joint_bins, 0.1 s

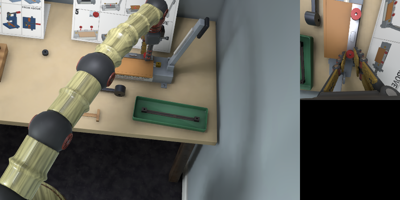R joints 46 70 9 32 1 68 54, 615 -611 94, 1 0 -100, 98 -19 1, 23. Torso joints 283. Camera -391 -116 1665, 44 -24 -86, -30 -95 11

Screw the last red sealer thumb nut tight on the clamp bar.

128 129 127 128 128 129 168 30 128
